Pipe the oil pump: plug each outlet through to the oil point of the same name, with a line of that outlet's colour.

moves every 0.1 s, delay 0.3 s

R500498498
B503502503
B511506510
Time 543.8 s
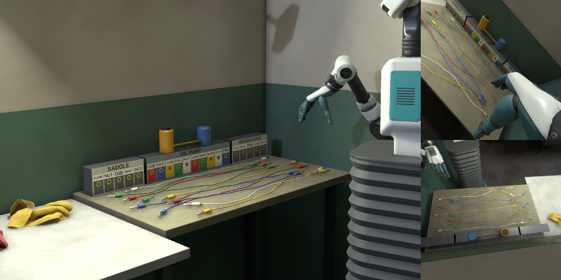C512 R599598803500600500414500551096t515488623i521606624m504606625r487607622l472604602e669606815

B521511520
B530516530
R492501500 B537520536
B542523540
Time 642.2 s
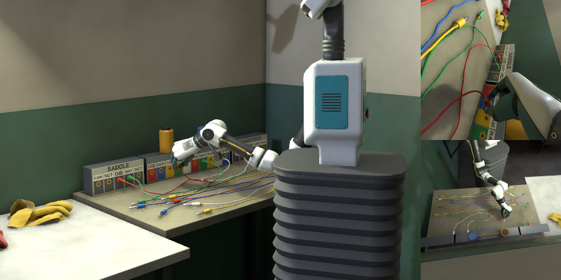C512 R464642796469573560412501453002t516535624i516559627m507545563r490543556l478542551e567628744

R488506502500491500500
R493504502500494500500t501510497i501489496
R497502501t501506498i500493497
Ri500494498m500499502r500500501l501499501
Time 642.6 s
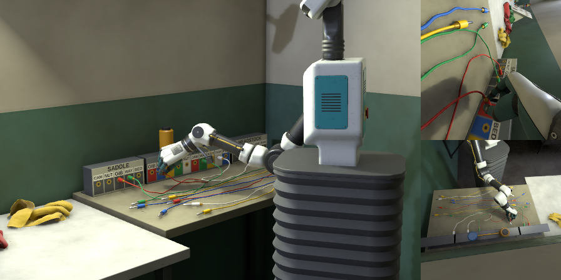C512 R451646794456573552424501435002t516535624i516558627m507545563r490543556l478542551e557622748

Rr500499502
Rm500499503l501499502
Rr500499502
hold
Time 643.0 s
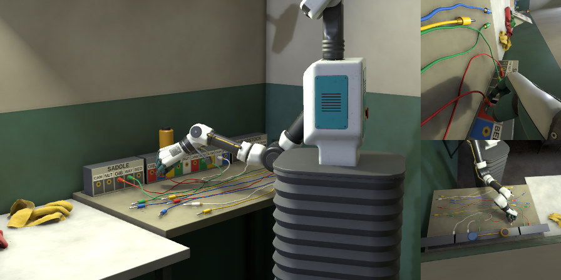C512 R450647794455573550426500433002t515534624i516559626m507545564r490543557l478541552e557621750

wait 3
R500498500499500500500
R498497502498501499500
R497497504
R497497503
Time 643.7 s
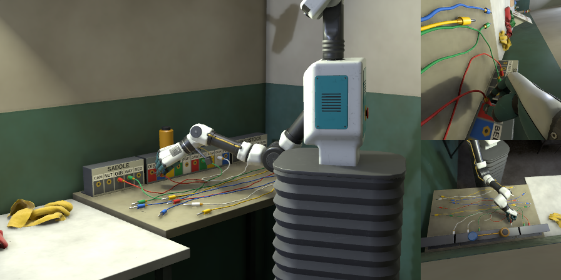C512 R450647794455574550426500433002t516535624i515559626m507544566r490542559l479541553e557621750

R497498502
R497498502
R498498502
R498497502
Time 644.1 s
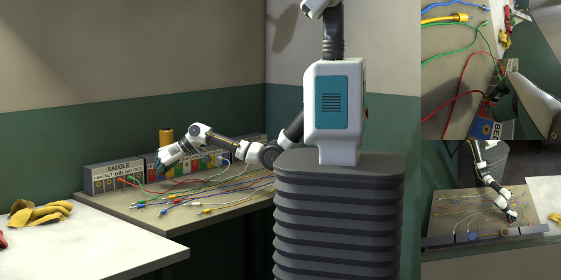C512 R449647796456575550425500433002t516535624i515559626m507544566r490542559l479541553e555620751

hold
hold
hold
Rt501511497i502488496m500500501l500500501
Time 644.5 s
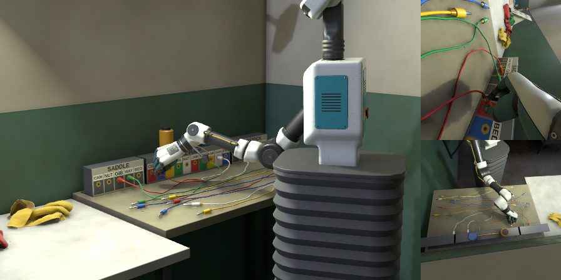C512 R448647797456575549425500433002t516535624i515559626m507544566r490542559l479541553e554618752

Rt502518494i503481493
R500499500t502522492i504477491m500500499r500501499l500500499
R499498501m500501497r500501498l500501498
R498497503500499500500t503521492m500500497
R497498504m500501498r500501498l500501498
